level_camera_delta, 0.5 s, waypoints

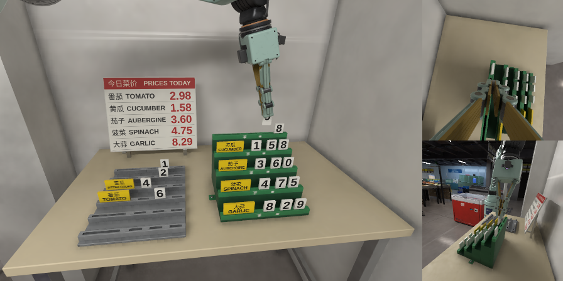R 190 194 678, 26 97 3, 11 0 -99, 5. Base. Camera 456, 1 41 91, 100 -1 0

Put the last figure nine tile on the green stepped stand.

R508522506501500498495 B499500500
